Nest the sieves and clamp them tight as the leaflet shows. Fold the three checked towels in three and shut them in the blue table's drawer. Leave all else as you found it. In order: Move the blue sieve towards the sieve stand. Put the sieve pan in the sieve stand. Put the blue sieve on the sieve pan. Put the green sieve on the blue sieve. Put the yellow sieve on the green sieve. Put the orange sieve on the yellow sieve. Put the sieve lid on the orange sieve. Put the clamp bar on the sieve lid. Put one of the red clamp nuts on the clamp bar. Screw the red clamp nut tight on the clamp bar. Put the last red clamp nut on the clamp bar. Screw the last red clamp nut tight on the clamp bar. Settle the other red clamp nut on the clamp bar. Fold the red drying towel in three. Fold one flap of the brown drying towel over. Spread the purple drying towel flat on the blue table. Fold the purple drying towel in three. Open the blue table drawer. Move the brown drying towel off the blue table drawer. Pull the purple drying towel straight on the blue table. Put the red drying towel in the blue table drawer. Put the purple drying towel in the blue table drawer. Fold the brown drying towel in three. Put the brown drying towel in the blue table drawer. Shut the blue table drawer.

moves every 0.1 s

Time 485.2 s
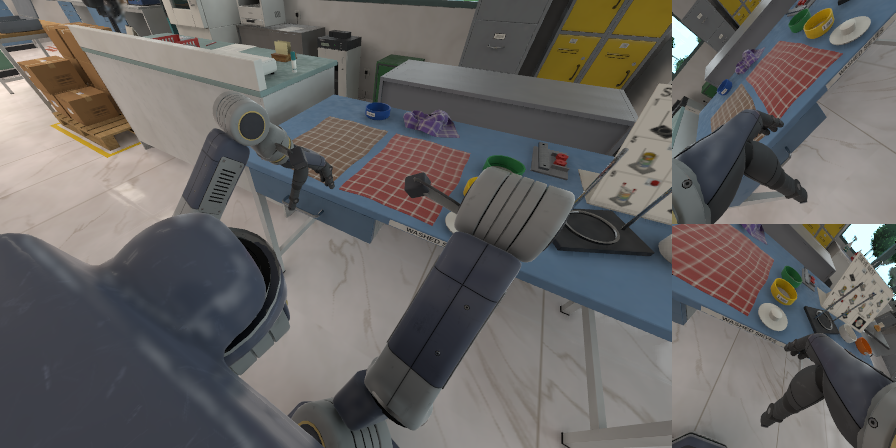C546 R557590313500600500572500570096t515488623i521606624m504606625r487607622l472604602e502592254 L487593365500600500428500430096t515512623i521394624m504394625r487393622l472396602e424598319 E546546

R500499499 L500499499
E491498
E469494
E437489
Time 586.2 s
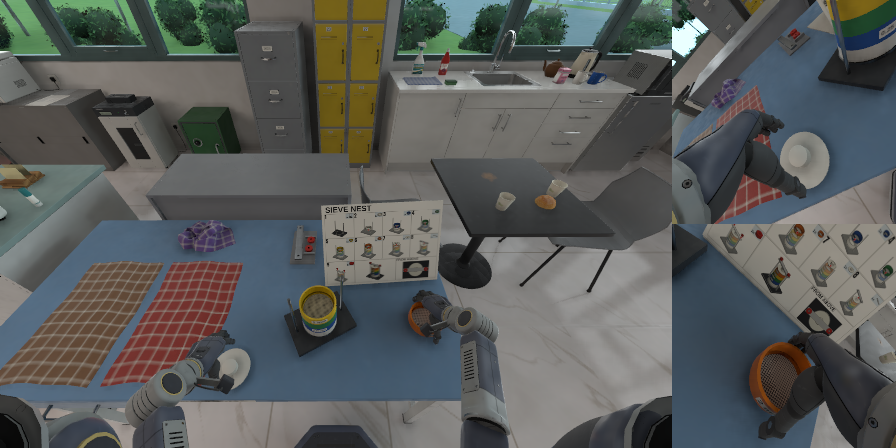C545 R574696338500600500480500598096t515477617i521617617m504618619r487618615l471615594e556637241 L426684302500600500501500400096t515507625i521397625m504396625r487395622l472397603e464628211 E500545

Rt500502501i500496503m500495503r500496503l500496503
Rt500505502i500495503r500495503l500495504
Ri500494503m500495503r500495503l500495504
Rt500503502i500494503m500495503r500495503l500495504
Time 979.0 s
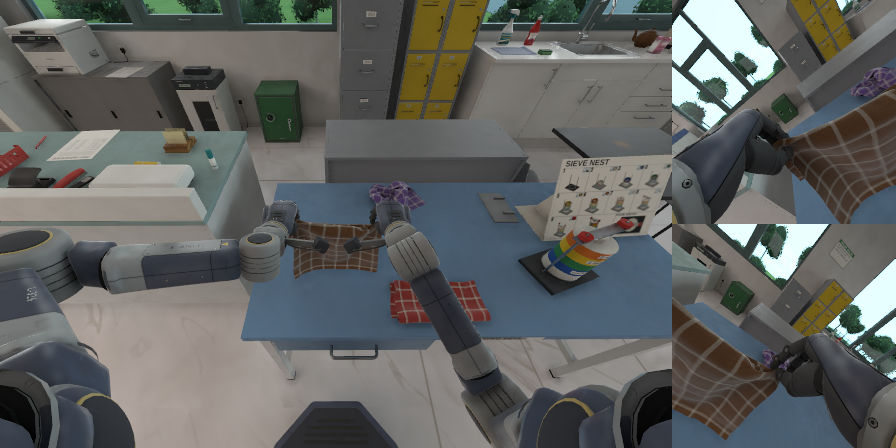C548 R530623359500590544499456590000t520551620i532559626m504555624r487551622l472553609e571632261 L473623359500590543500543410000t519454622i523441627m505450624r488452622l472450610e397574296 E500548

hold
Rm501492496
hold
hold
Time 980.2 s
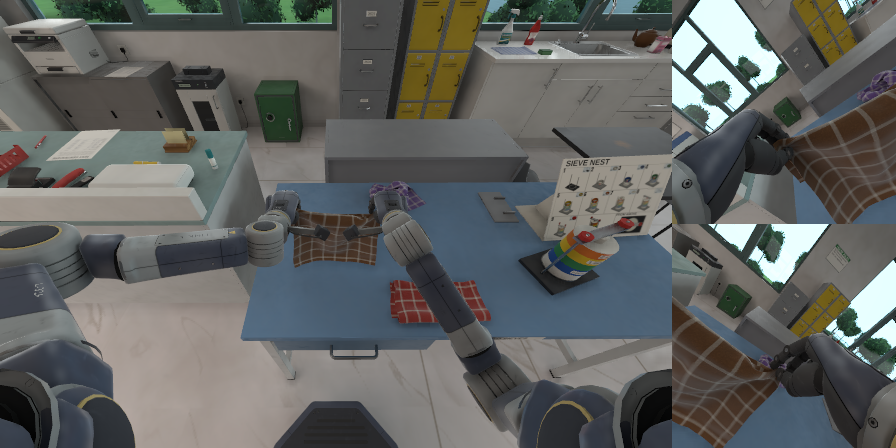C548 R530623370500588547499453588000t520551620i532559626m505555624r487551622l472553609e573629268 L473623370500588547500547412000t519453622i523441627m505450624r488452622l472450610e399574298 E500548

R500499522503500500500 L501499522503500500500e506502505
R500500522503500500500 L500500522503500500500e508502506
R500500521503500500500 L500500521503500500500e507503505
R501501519503500501500 L500501519503500500500e507503505
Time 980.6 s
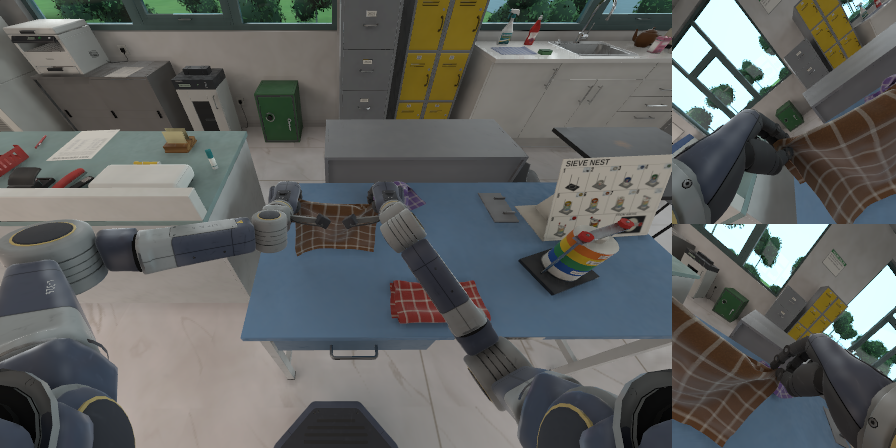C548 R530623380500586551499449586000t520551620i532559626m505555624r487551622l472553609e575626274 L473623380500586551500551414000t519453622i523441627m505450624r488452622l472450610e402575300 E500548

R500502515503500501500 L500502515503500500500e506503504
R500505508502500500500 L500505509e504505502
R500507503 L501508503e503507501
R500510498501500500500 L501510497e501508499
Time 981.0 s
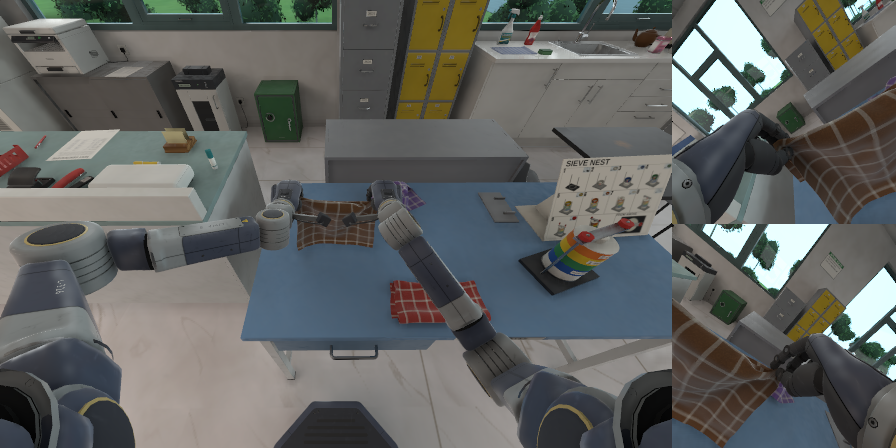C548 R530626384500585553499447585000t520551620i532559626m505555624r487551622l472553609e574625276 L473626384500585552500552415000t519453622i523441627m505450624r488452622l472450610e403577301 E500548

R500511494 L500510494501500500500e500508498
R501511490 L500510490e499507497
R501509487499500500500 L500510487500500500500
R500508483 L500508484499500500500
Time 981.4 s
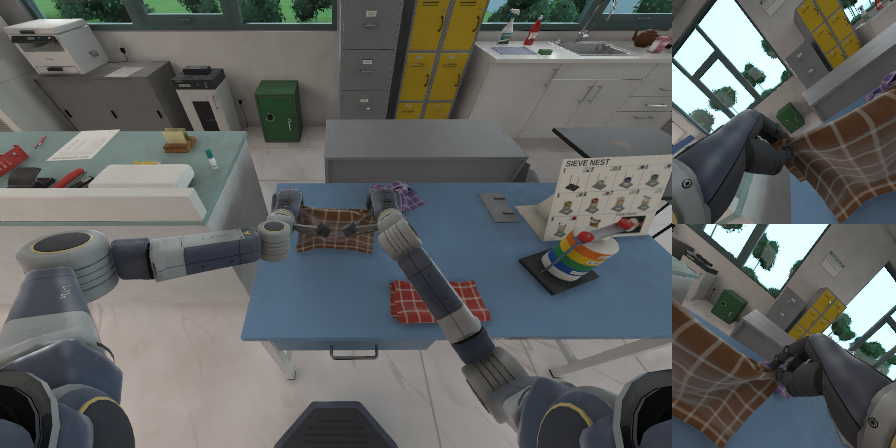C548 R530630380500585552499448585000t520551620i532559626m505555624r487551622l472553609e573628271 L473631380500585552500552415000t519453622i523441627m505450624r488452622l472450610e403580299 E500548

R500507480499500500500 L500507480498500500500
R500506477498500500500 L500506477498500500500
R501505475497500500500e496507481 L500505475497500500500e495502495
R501504472496500500500e495507480 L500504472496500500500e494499495
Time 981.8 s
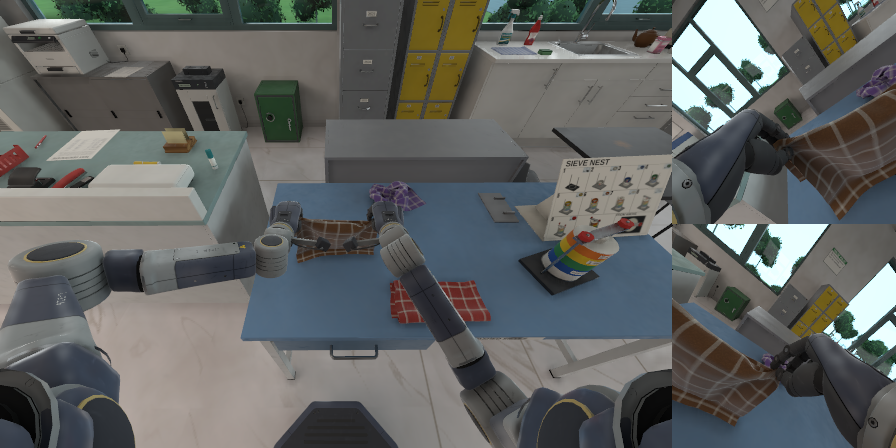C548 R530633370500587549499451587000t520551620i532559626m505555624r487551622l472553609e571632262 L473633370500587549500549413000t519453622i523441627m505450624r488452622l472450610e401582297 E500548

R500504470495500500500e491507477 L500503471496500500500e494500494
R500504469495500500500e487506475 L500504469495500500500e494501494
R500503468495500500500e485506474 L500504468494500500500e495501494
R501503467494500500500 L500503467494500500500e495500495
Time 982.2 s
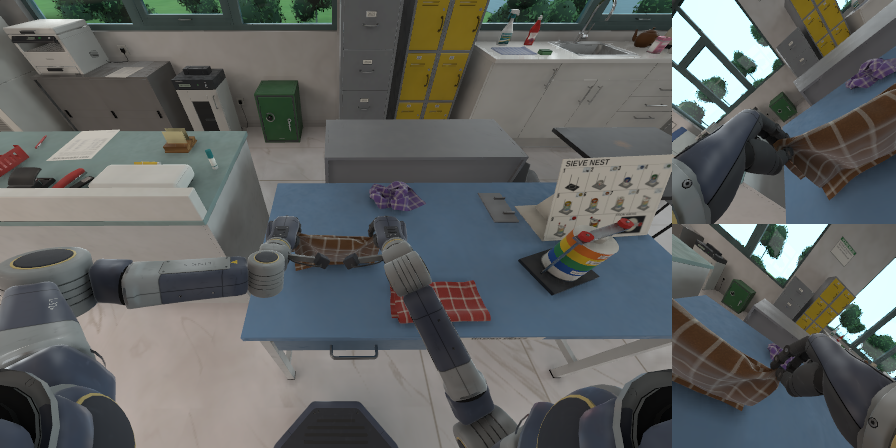C548 R530635356500590543499457590000t520551620i532559626m505555624r487551622l472553609e565635250 L473635356500591542500542409000t519453622i523441627m505450624r488452622l472450610e398582294 E500548

R501503467494500500500 L500502467495500500500e495500495
R500503467494500500500 L500502467494500500500
R500503468494500499500 L500503468494500500500
R501503471495500499500 L501503471495500501500
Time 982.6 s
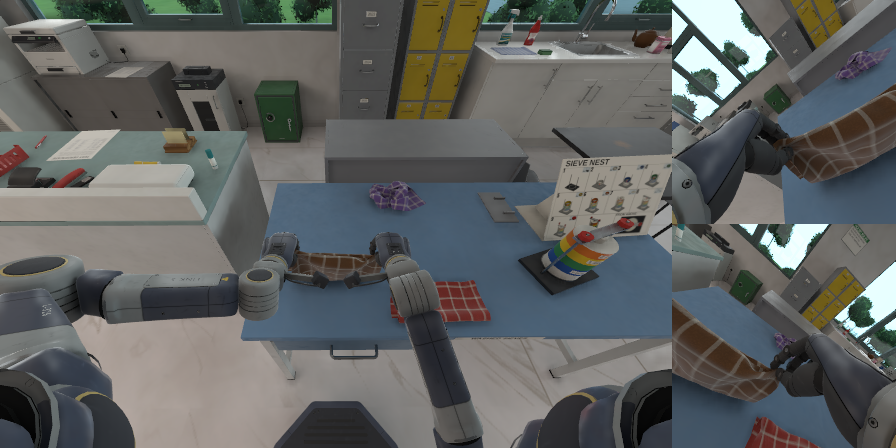C548 R530636344500593536499464593000t520551620i532559626m505555624r487551622l472553609e553636236 L473636344501593536500536407000t519453622i523441627m505450624r488452622l472450610e395583291 E500548

R501503475496500500500 L500503475496500501500e499501498
R500502482497500500500 L501502482497500500500
R501501489498500500500 L501500489498500500500
R501501494 L501500494
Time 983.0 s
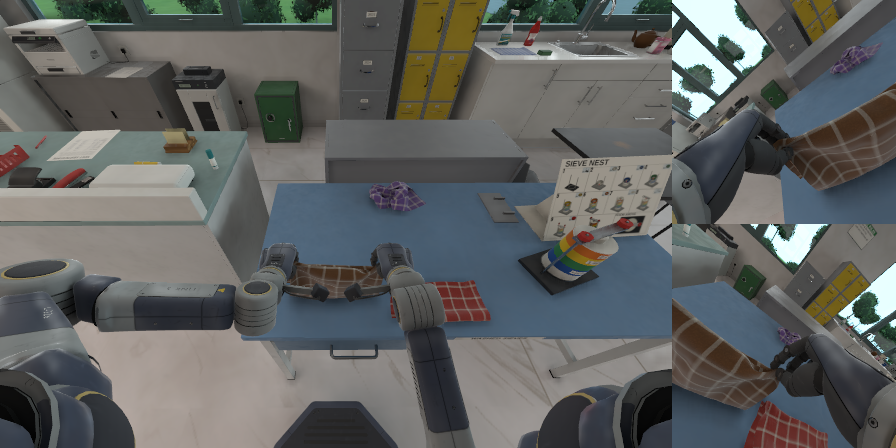C548 R531638336500595531499469595000t520551620i532559626m505555624r487551622l472553609e545634228 L473637336500595531500531405000t519453622i523441627m505450624r488452622l472450610e395584290 E500548

R501500498499500500500 L500500498499500500500
hold
L501499500
hold
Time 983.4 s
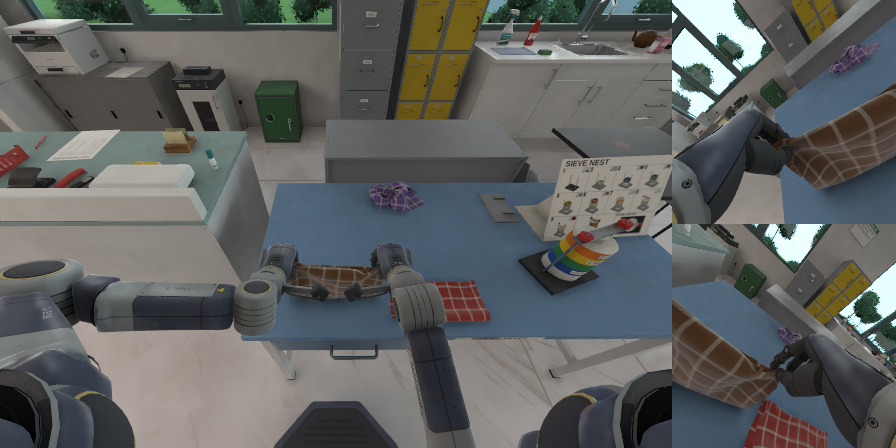C548 R530638336500595531499469595000t520551620i532559626m505555624r487551622l472553609e545634228 L473638335500595530500530405000t519453622i523441627m505450624r488452622l472450610e395584290 E500548

hold
hold
hold
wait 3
R500501497 L500501497
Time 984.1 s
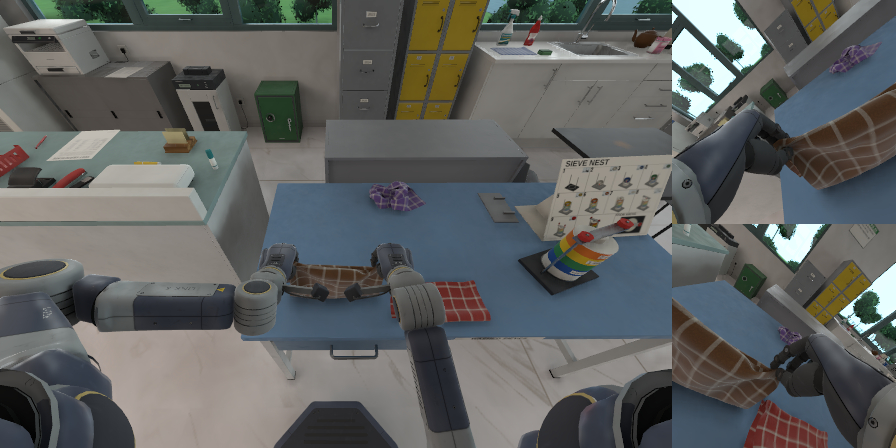C548 R530638336500595531499469595000t520551620i532559626m505555624r487551622l472553609e545634228 L473638336500595530500530405000t519453622i523441627m505450624r488452622l472450610e395584290 E500548

R500504495499500500500 L500503496499500500500
R500507493497500500500 L501506493497500500500
R501510491496500500500 L501510491496500500500
R501512489495500500500 L501512489495500500500
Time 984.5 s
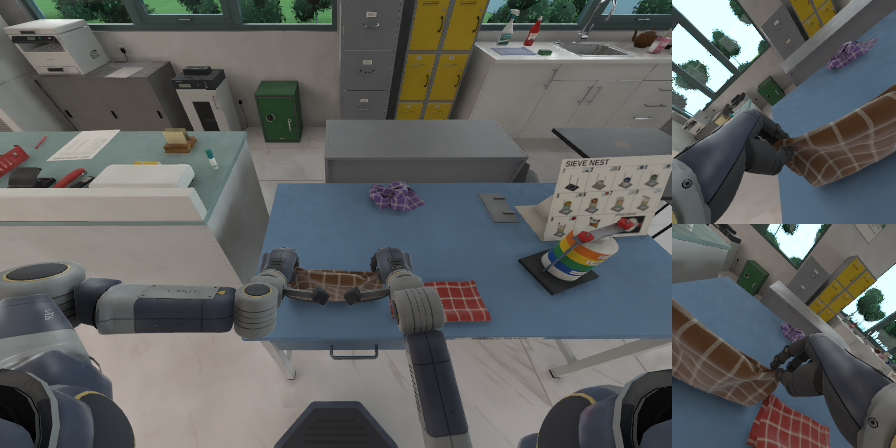C548 R530641333501596527499473596000t520551620i532559626m505555624r487551622l472553609e543633225 L473641333500596527500527404000t519453622i523441627m505450624r488452622l472450610e395586290 E500548

R500514487494500500500 L500514487494500500500
R500515486494500500500 L500515486494500500500e501503499
R500515486494500500500 L500514487494500501500e502502501
R500514487494500500500 L501514487494500501500e502504500
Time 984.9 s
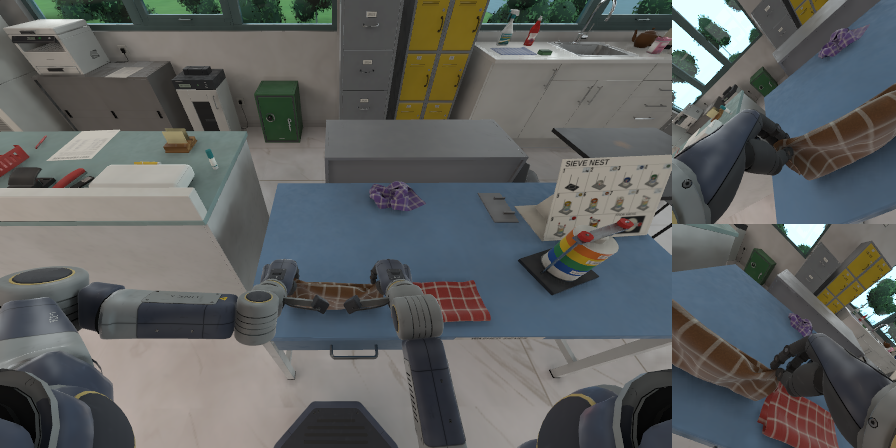C548 R530647328500598519499482598000t520551620i532559626m505555624r487551622l472553609e539631221 L473647327500598518500518402000t519453622i523441627m505450624r488452622l472450610e395587289 E500548

R501515488494500500500 L501515487494500500500e501505498
R501515487494500500500 L501515487494500500500e500505498
R500514487494500500500 L500514487494500500500e501504498
R500514487494500500500 L500514487494500500500e501504498
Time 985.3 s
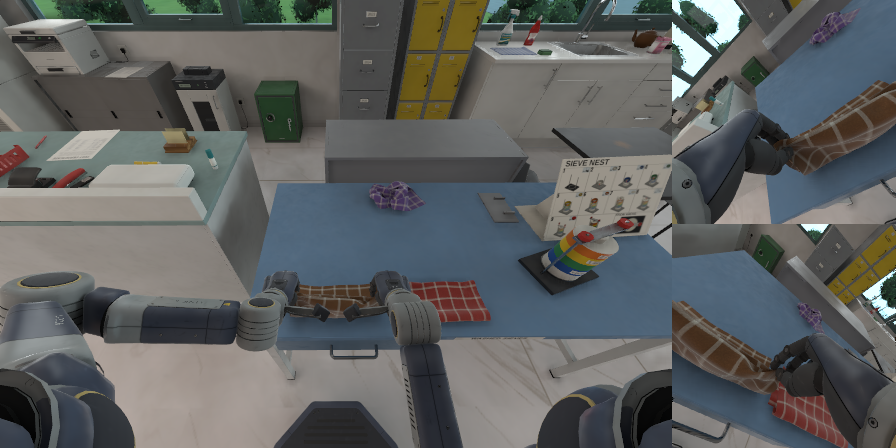C548 R530654322501600509499491600000t520551620i532559626m505555624r487551622l472553609e537629217 L473654322500600509500509400000t519453621i523441627m505450624r488452622l472450610e396589288 E500548

R500515487494500500500 L501514487495500500500e501505498
R500514488495500500500 L501513488495500500500e501505498
R500511490496500500500e501498495 L501511490495500500500e501503499
R501507493497500500500e502500498 L500508493
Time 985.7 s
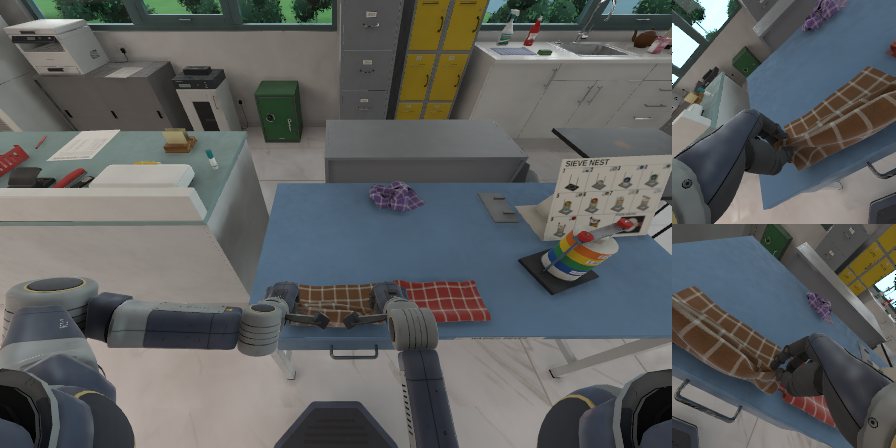C548 R530660317501600502499498600000t520551620i532559626m505555624r487551622l472553609e536628215 L473660317500600501500501400000t519453621i523441627m505450624r488452622l472450610e396591287 E500548

R501504495e501500499 L501504495498500500500
R501502497499500500500
L501500499
hold
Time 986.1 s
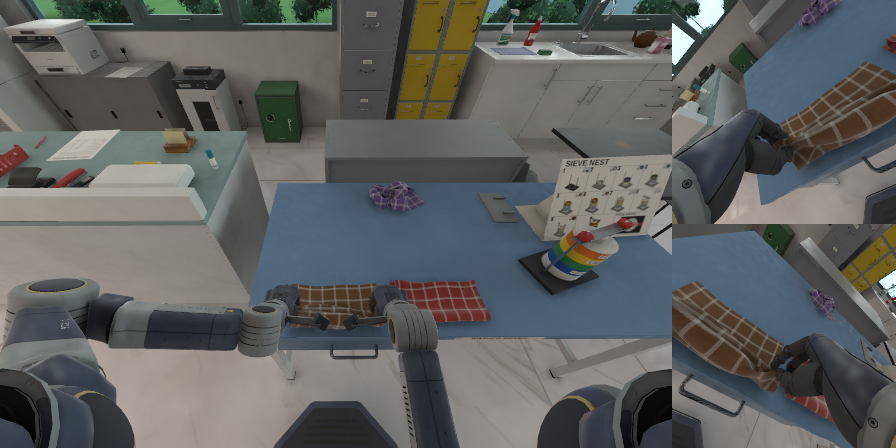C548 R530661316501600500499500600000t520551620i532559626m505555624r487551622l472553609e536628214 L473661316500600499500499400000t519453621i523441627m505450624r488452622l472450610e396592287 E500548

hold
hold
R500500501 L500499501
R500500503499500500500 L500500503499500500500
R500501507497500501500 L500501507497500500500
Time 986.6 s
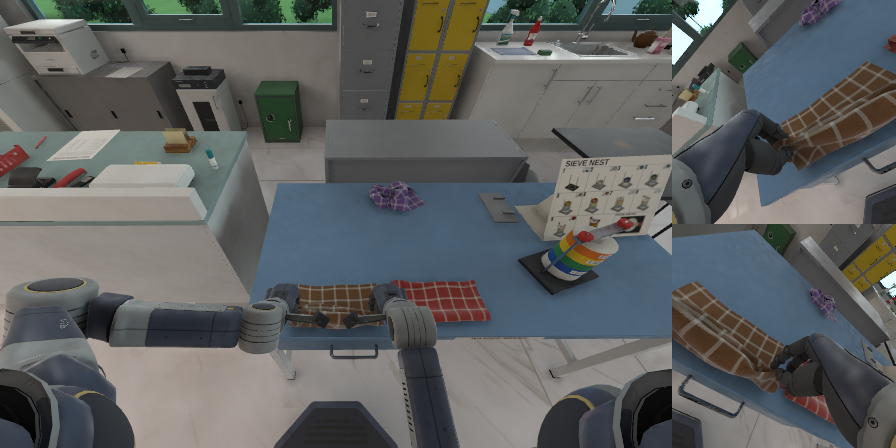C548 R530661317501600499499501600000t520551620i532559626m505555624r487551622l472553609e537628216 L473661317500600498500498400000t519453621i523441627m505450624r488452622l472450610e396592288 E500548

R500502511495500501500 L501502510495500500500
R501503513494500500500 L501503513494500500500
R501505514494500500500 L500504515494500501500
R500506514493500500500 L500506514493500500500
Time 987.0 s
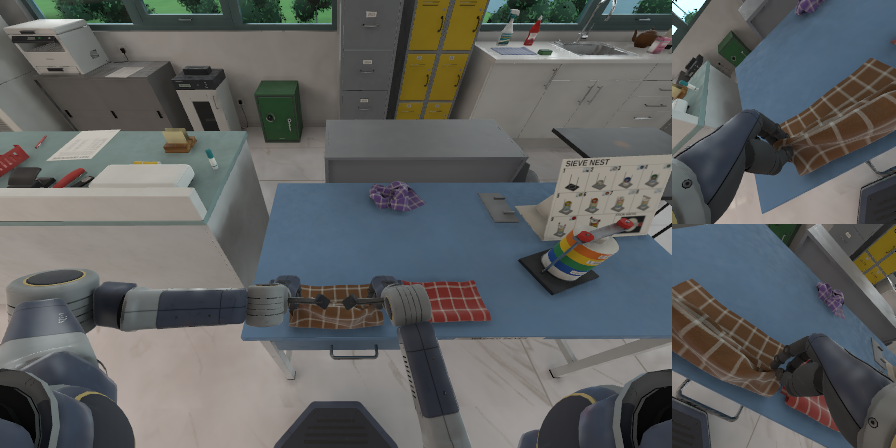C548 R530663323500599490499510599000t520551620i532559626m505555624r487551622l472553609e545634228 L473663323500599489500489401000t519453621i523441627m505450624r488452622l472450610e397590290 E500548

R500507514493500500500 L500507514493500500500e504493509
R500509514493500500500 L499508514493500500500
R500509514492500500500 L500509514493500500500
R500509513492500500500 L499509514493500500500
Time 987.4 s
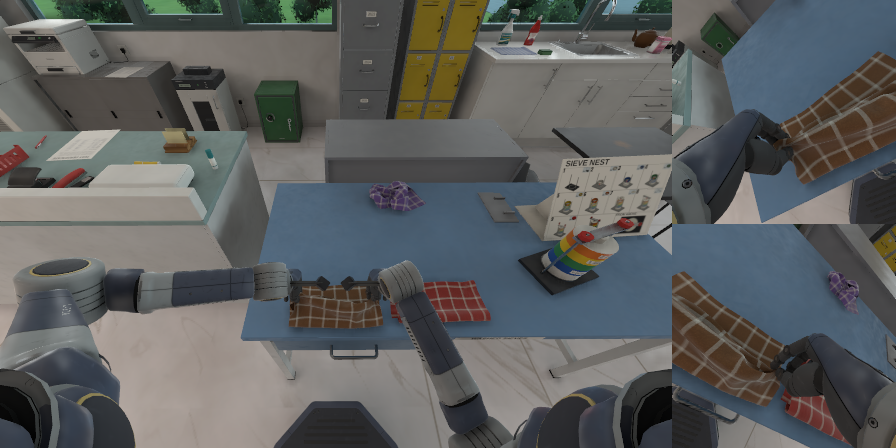C548 R530666328501598479499521598000t520551620i532559626m505555624r487551622l472553609e562636246 L472666328500598479500479402000t519453621i523441627m505450624r488452622l472450610e399588293 E500548

R499509513493500500500 L499508514493500500500
R499509512493500500500 L499508512493500500500
R499508512492500500500 L500509511492500500500
R500509511492500500500 L499510511492500500500
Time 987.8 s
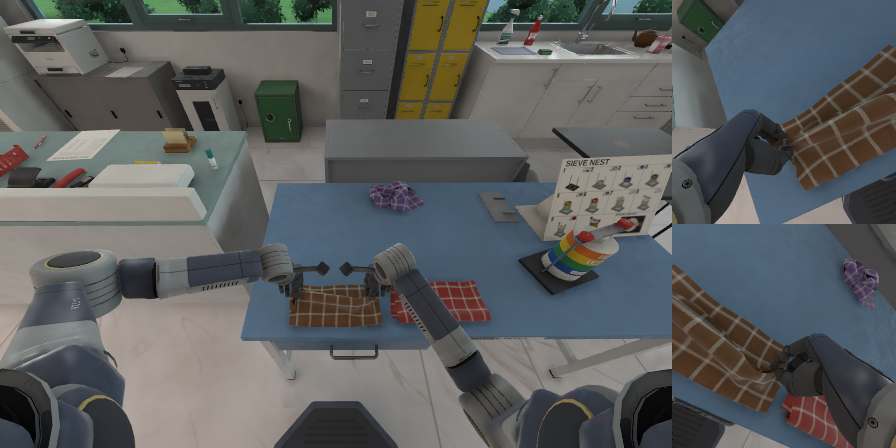C548 R529671334501594466500534594000t520551620i532559626m505555624r487551622l472553609e570632261 L472671334500594466500466406000t519453621i523441627m505450624r488452622l472450610e403587296 E500548

R500509511492501501500e509489527 L499509510492500500500e511498510
R500509510492500501500e507489526 L499509510492500500500
R500509510493500500500 L500509510492500500500
R500508509493500500500 L500509508493500500500
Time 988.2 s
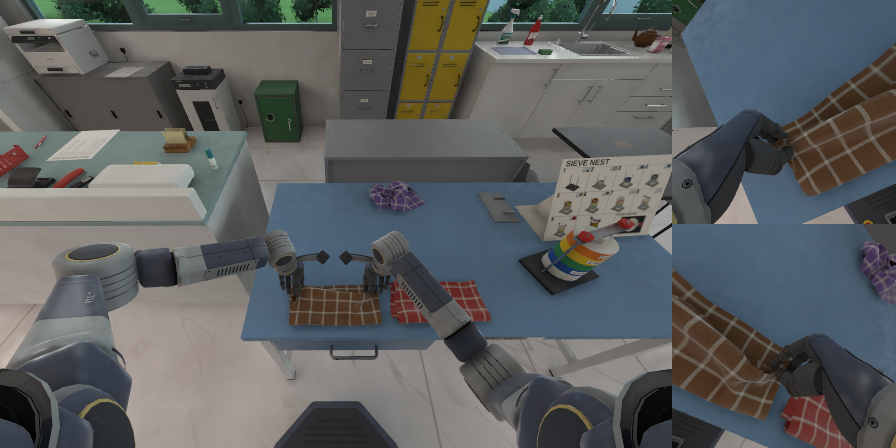C548 R529675338501589455500545589000t520551620i532559626m505555624r487551622l472553609e572628272 L472675338500589455500455411000t519453621i523441627m505450624r488452622l472450610e407587300 E500548

R499506507494500500500 L500507507494500500500
R500504504496500500500 L500504505496500500500
R500503502498500500500 L500502502498500500500
hold
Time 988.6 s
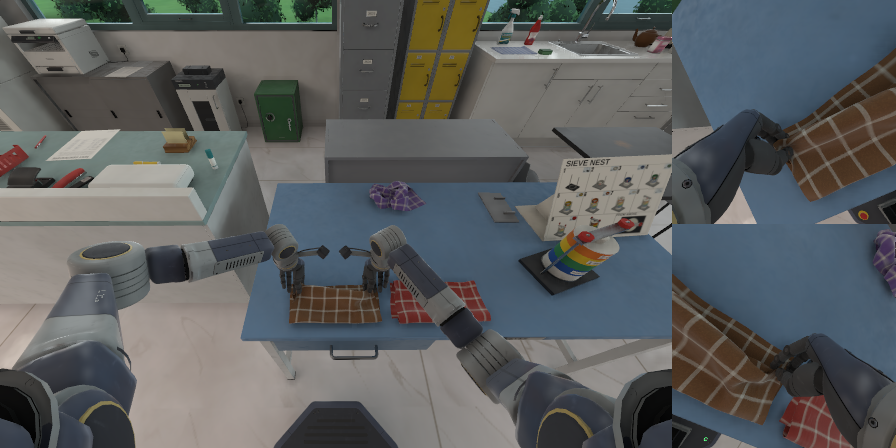C548 R529677340501587450500550587000t520551620i532559626m505555624r487551622l472553609e572625277 L472677340500587450500450413000t519453621i523441627m505450623r488452622l472450610e410589301 E500548

L500500499
R500499499
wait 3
Rt500524485m500492496
R500499500t499516491i488481492m500494497r500501500l500502500 L500499499499500500500t499480490i497521491m499503498r500498500l500498500
R500500501499500500500t496498500i489490496m500500499r500506500l500506500 Lt497497499i497510496m499497501r500493500l500493500
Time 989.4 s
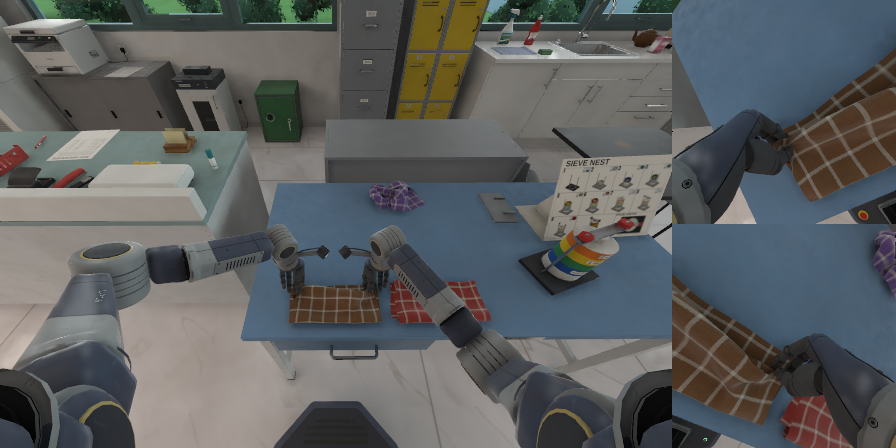C548 R529677340501587450500550587000t520551620i531559626m504555624r487551622l472553609e572625277 L472677340500587450500450413000t519453621i523441627m505450624r488452622l472450610e411589301 E500548

Rt496485504i492499499m500504501r500508500l500507500 L500500500t495511502i497501498m499491501r500490500l499489500
R501499501t496482504m500505501r500507500l500507500 Lt495512503m500492502l500493500
R501499501499500500500t495478504i496500498m500509501r500506500l500507500 L501500500499500500500t496517503i498497499m500489502r500492500l501493500
R500500501t498488502i498502499m500506501l500504500 Lt499509501i499496500m500494501l501495500
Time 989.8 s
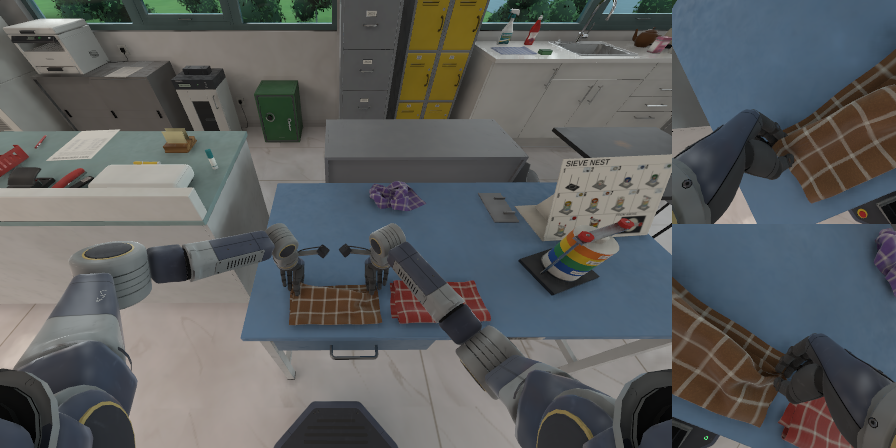C548 R529677341501586449500551586011t515534624i521559625m504560625r487560622l472562609e572625279 L472677340500586449500449414010t515466624i521441625m504440625r488441622l472440610e411589302 E500548

R500500501i499505500m500505501r500505500l500505500 Lt500506500i500494500m500495500r500494500l500494500
Rt501499500i501505500m500503500r500505500l500504500 L500499500499500500500t501502500
R500500500499500500500t501499499i501505500m500503499r500505500l500505500 Lt501503500i500495500m500496500r500495500l500495500
R500500501l500503500 Lt500503500
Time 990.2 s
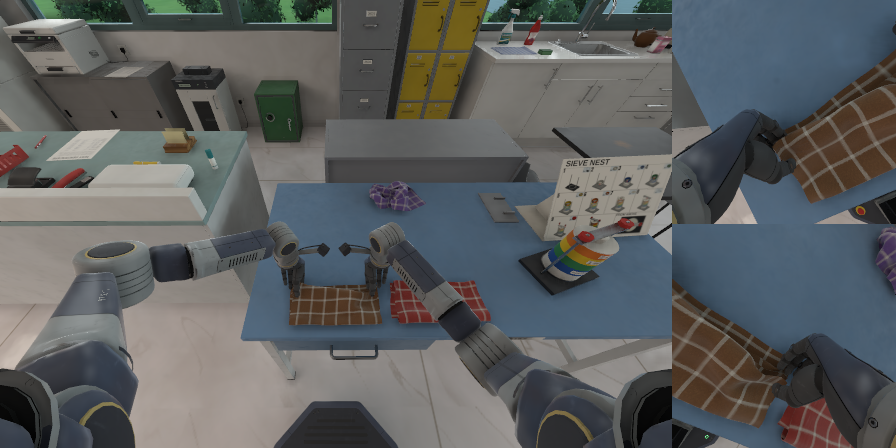C548 R529677342501586448500552586021t515528625i521564625m504565625r487565622l472567609e571624280 L472677341500585447500447415020t515471624i521436625m504436626r488435622l472434610e412589302 E500548

Rt500496500i500504500m500504500r500504500l500504500 L500500500t500504500i500496500m500496500r500496500l500495500
R500499501t500496500i500504500m500504500r500504500l500504500 L500500500499500500500m500497500r500497500
R500499501t500495500i500505500m500505500r500504500l500505500 L500499500t500505500i500496500m500496500r500496500l500495500
R500499501499500500500t500496500r500503500 L500499501
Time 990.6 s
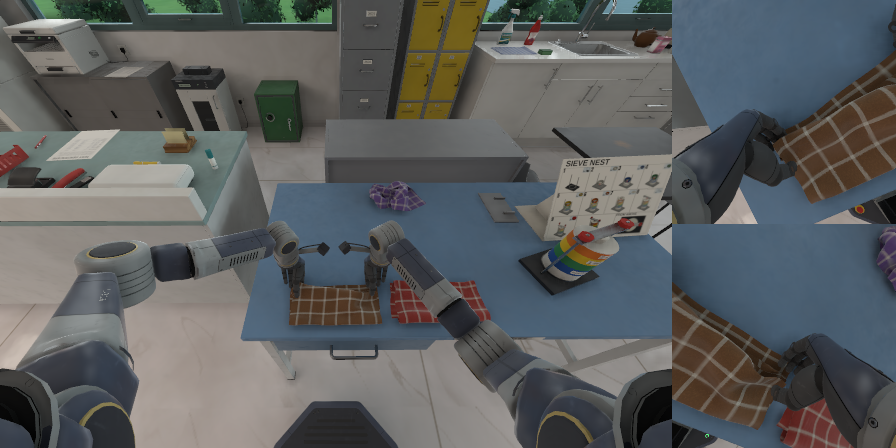C548 R529677343501585448500552585031t515524624i521570625m504570625r487571622l472573609e571623281 L472677341500585447500447415030t515476624i521431625m504430626r488430622l472428610e412589302 E500548

R501499501t500495500i500504500m500504500r500504500l500504500 L500499501t500505500i500495500m500495500r500495500l500496499
R501499501t500496500i500504500m500504500r500504500l500504500 L500498501r500497500
R500498502t500496500i500504500m500504500r500504500l500504500 L500498501t500505500i500495500m500495500r500495500l500495500
Rt500496500i500503500m500504500r500504500l500503500 L500498501r500497500
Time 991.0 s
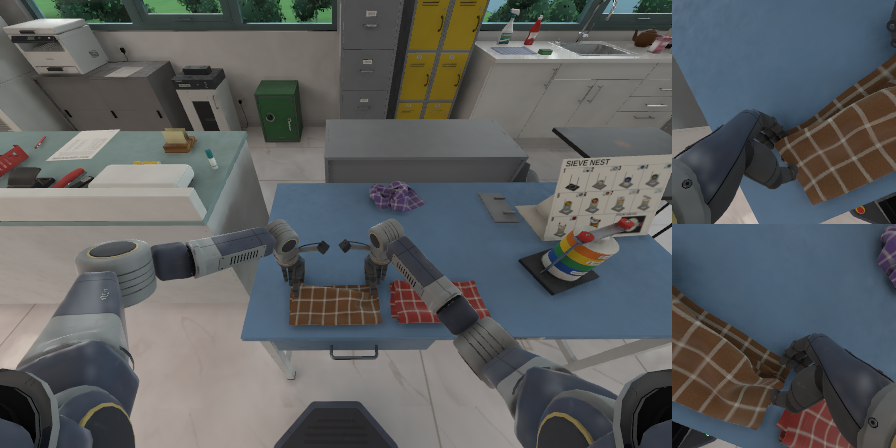C548 R529677344501585447500553585042t515519624i521575625m504575625r487576622l472578609e571623282 L472677342500585447500447415041t515481624i521425625m504425626r488425622l472423609e412589302 E500548

R500498501t500496500i500503500m500504500r500504500l500503500 L501499501t500504500i500496500m500496500r500496500l500496500
R500499501i500503500l500503500 L501499501t500503500r500497500
L500499500i500498500
hold
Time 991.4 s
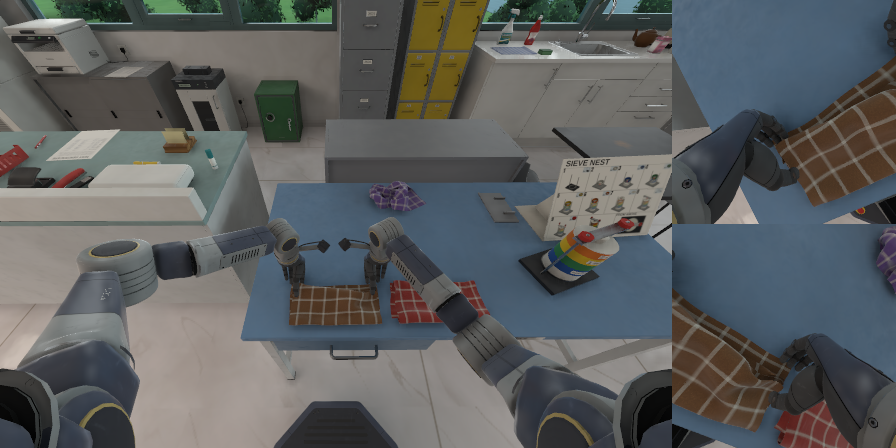C548 R529677344501585447500553585049t515515624i521579625m504579625r487579622l472581609e571622283 L472677342500585447500447415048t514485624i521422625m504421626r488421622l472419609e413589303 E500548

R501499499 Ll501499500
L500499499
R500499499
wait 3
R500498499501500500500 L500498500501500500500
R500496499502500500500 L500497500502500500500
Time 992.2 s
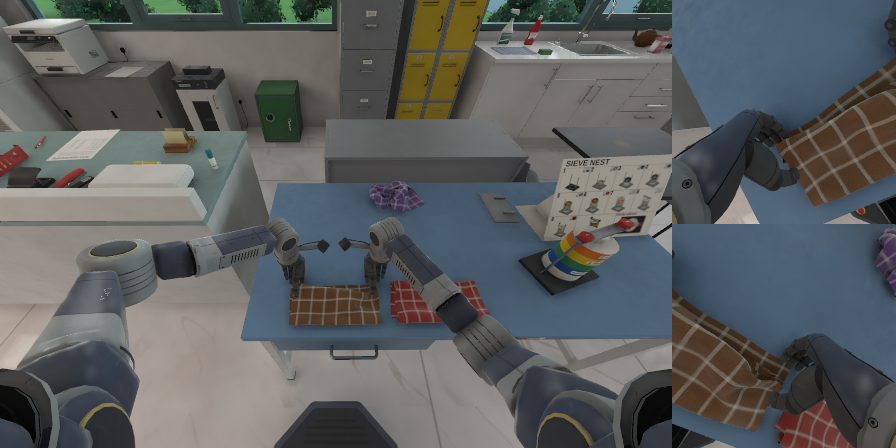C548 R529676344501585447500553585049t515515624i521579625m504579625r487579622l472582609e571622283 L472676343500585447500447415049t514485624i521421625m504421626r488420622l473418609e413589303 E500548

R501494500503500500500 L500494501503500500500
R501491501505500500500 L501491502504500500500
R501489502506500500500 L500489504506500500500e497491502
R501487503507500500500 L500487506507500500500
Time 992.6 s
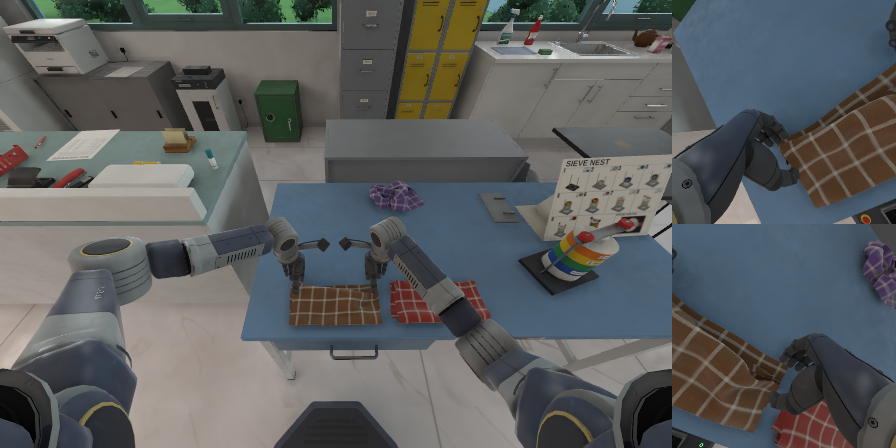C548 R529673346501588453500547588049t515515624i521579625m504579625r487579622l472582609e572623281 L472673344500588452500452412049t514485624i521421625m504421626r488420622l473418609e411587303 E500548

R501485506509500500500 L499486508508500500500
R502484510510500500500 L499485510509500500500
R503483513511500500500 L498483513511500500500
R504483515512500500500 L498482515512500500500
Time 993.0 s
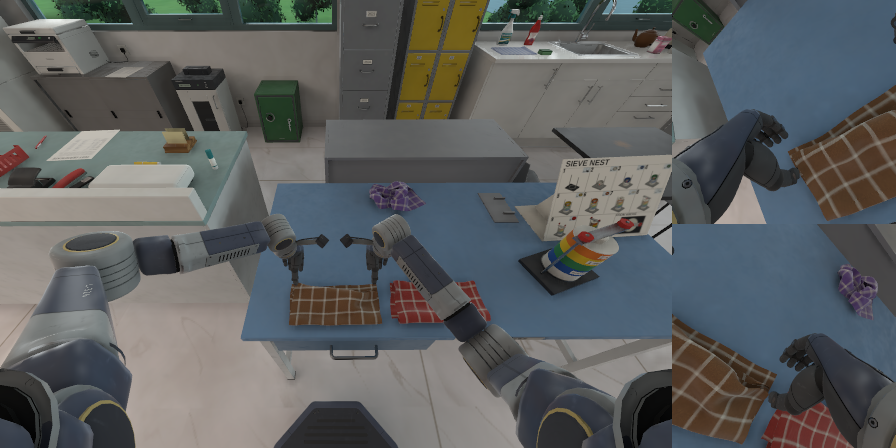C548 R530667351501594466500534594049t515515624i521579625m504579625r487579622l472582609e573624279 L471667350500594465500465406049t514485624i521421625m504421626r488420622l473418609e408583302 E500548

R505482515512500500500 L498482516513500500500
R504482515512500501500e506499500 L498482516513500500500e495492500
R504483516512500500500 L497482516512500500500e495493499
R505483516512500500500 L498482516512500500500e496494499
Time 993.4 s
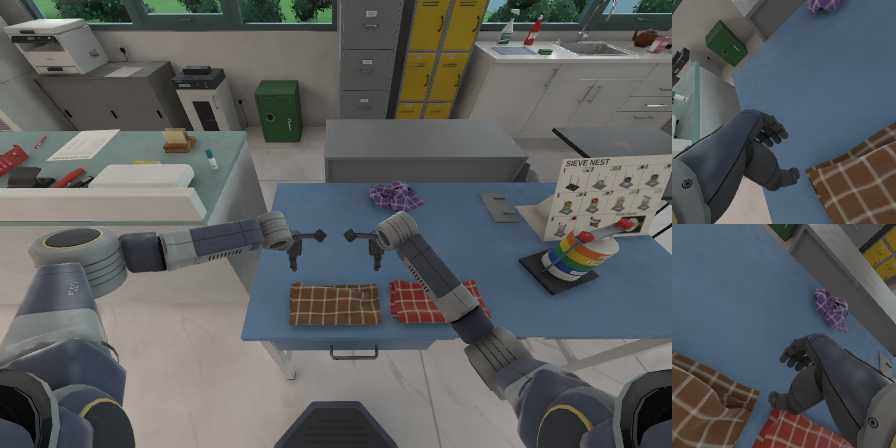C548 R531659359501599484500516599049t515515624i521579625m504579625r487579622l472582609e575624278 L470659358500599483500483401049t514485624i521421625m504421626r488420622l473418609e405580301 E500548

R504484514512500500500 L499483514512500500500
R504486512510500500500 L498486512510500500500
R502490508507500500500 L499490509507500500500
R501494504504500500500 L499494505504500500500
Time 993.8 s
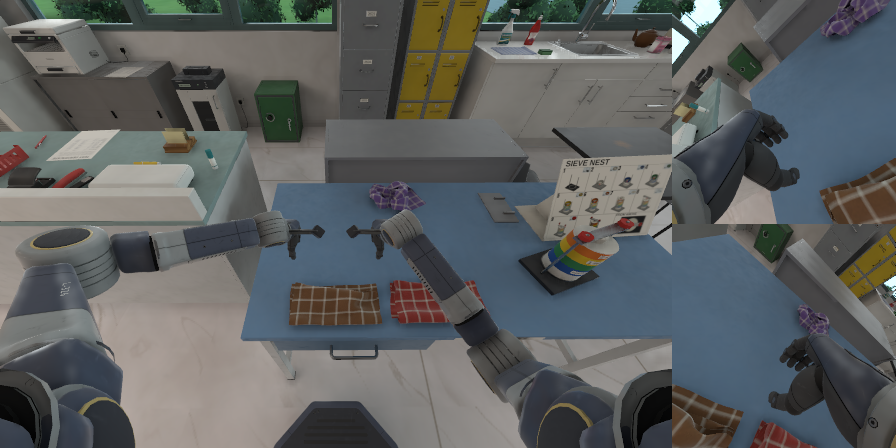C548 R533654365501600498500502600049t515515624i521579625m504579625r487579622l472582609e576624277 L469654365500600498500498400049t514485624i521421625m504421626r488420622l473418609e404579301 E500548

R500498501 L500497501502500500500
R501499500
L500500499
hold
hold
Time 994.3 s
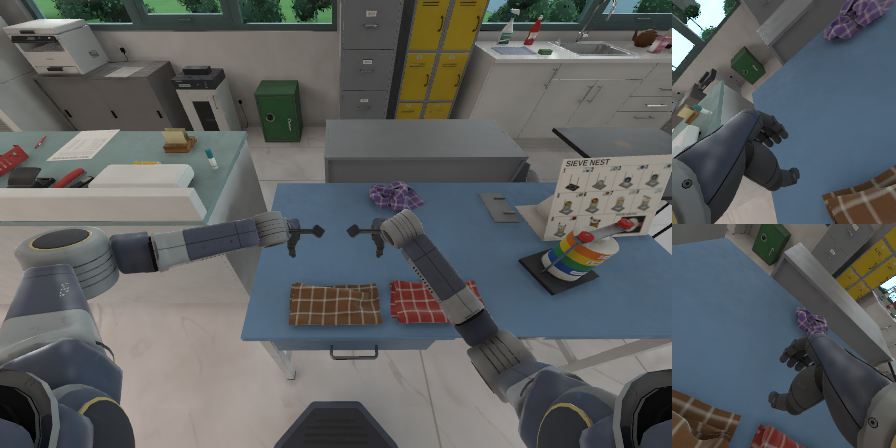C548 R533653366501600500500500600049t515515624i521579625m504579625r487579622l472582609e576624277 L469653365500600500500500400049t514485624i521421625m504421626r488420622l473418609e403579300 E500548

hold
B501497500
B505490500
R501500499 B511480500
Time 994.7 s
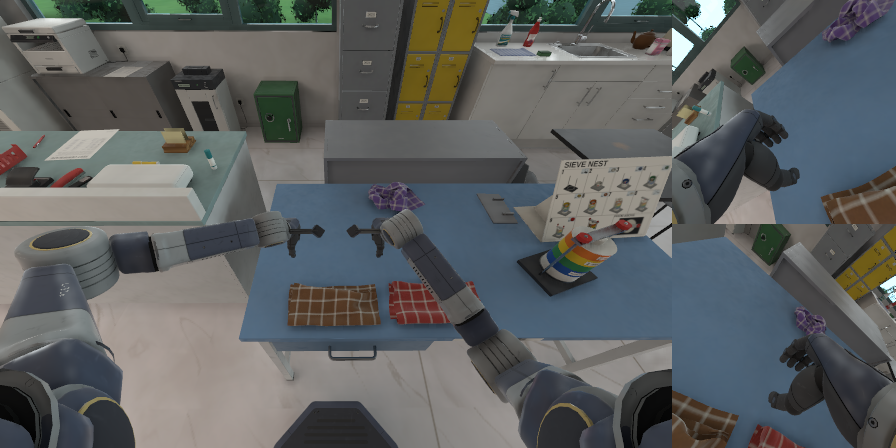C548 R534653366501600500500500600049t515515624i521579625m504579625r487579622l472582609e577624277 L470653366500600500500500400049t514485624i521421625m504421626r488420622l473418609e404579301 E500548

B517469501
R505501501500500501500 B522459501
B526451500
B528447500
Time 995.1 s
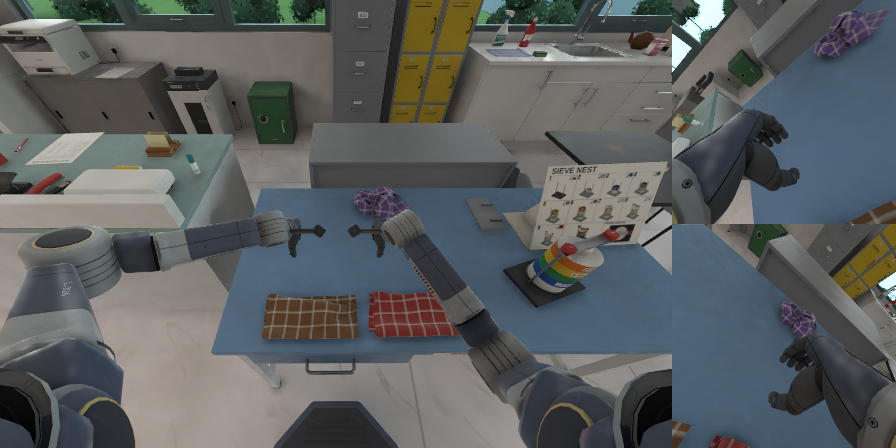C548 R534653366500600500500500600049t515515624i521579625m504579625r487579622l472582609e574624275 L470653365500600500500500400049t514485624i521421625m504421626r488420622l473418609e401579299 E500548

B530444501
B530444501
B529445501
R500500499 B527449501
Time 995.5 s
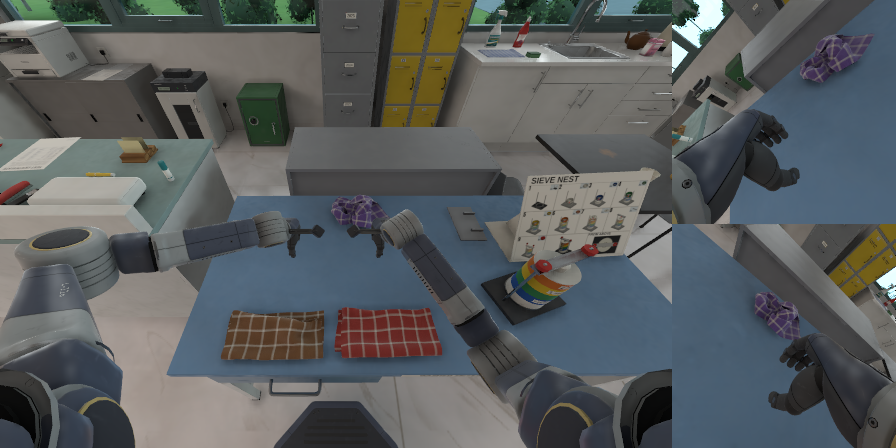C548 R533653365500600500499500600049t515515624i521579625m504579625r487579622l472582609e573624275 L469653365500600500500500400049t514485624i521421625m504421626r488420622l473418609e400579298 E500548

B525454501
B521462500
B515471500
B509481500
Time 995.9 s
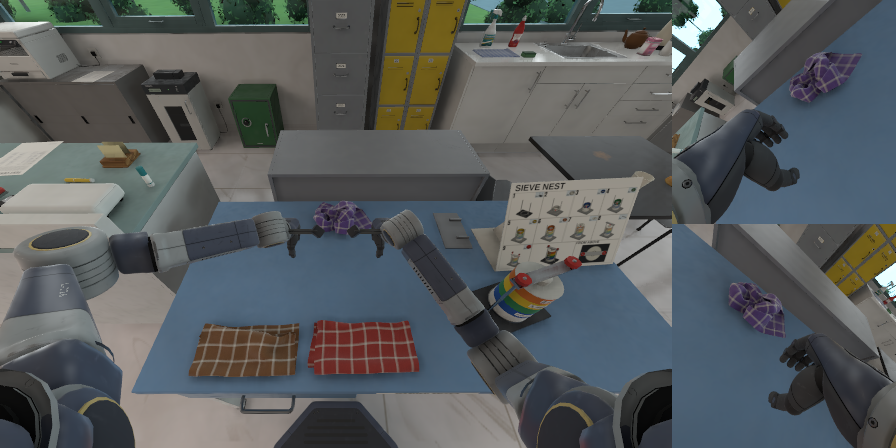C548 R532653365500600500500500600049t515515624i521579625m504579625r487579622l472582609e575624276 L468653365499600499500499400049t514485624i521421625m504421626r488420622l473418609e402579299 E500548

B504492500
hold
hold
hold
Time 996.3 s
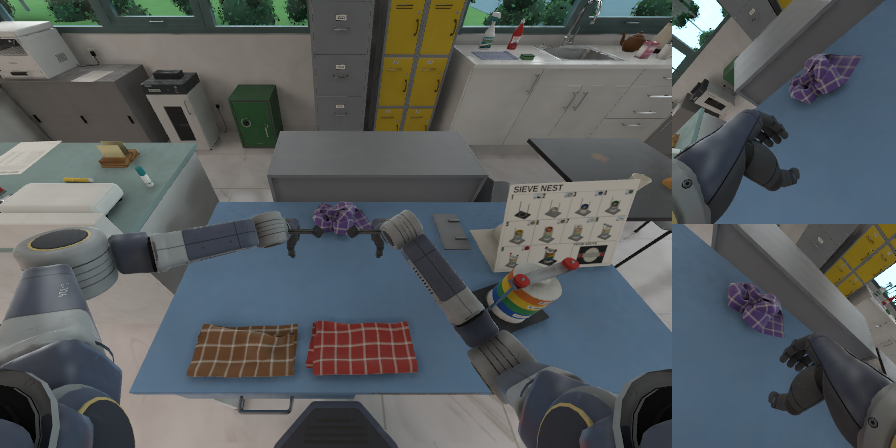C548 R533653365500600500499500600049t515515624i521579625m504579625r487579622l472582609e577624277 L469653365500600500500500400049t514485624i521421625m504421626r488420622l473418609e404579300 E500548

hold
hold
hold
hold
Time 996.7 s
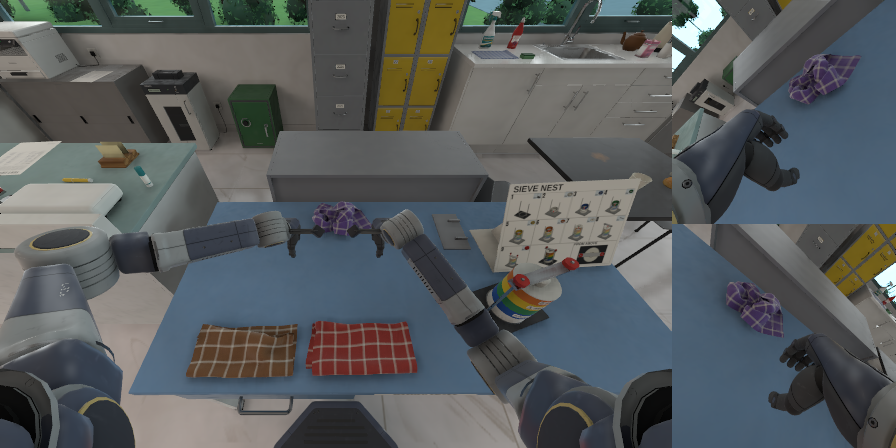C548 R533653365500600500499500600049t515515624i521579625m504579625r487579622l472582609e576624277 L469653365500600500500500400049t514485624i521421625m504421626r488420622l473418609e403579300 E500548

hold
hold
E500499
E500493
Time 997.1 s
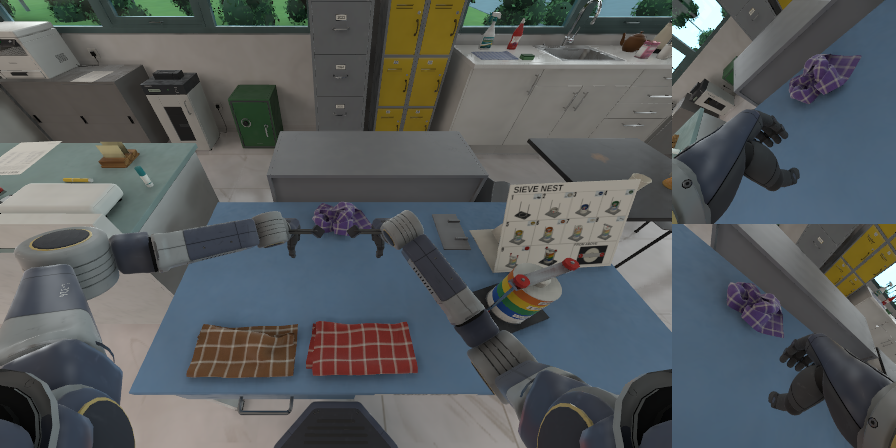C548 R533653365500600500499500600049t515515624i521579625m504579625r487579622l472582609e576624277 L469653365500600500500500400049t514485624i521421625m504421626r488420622l473418609e403579300 E500548

E500484
E500482
hold
hold
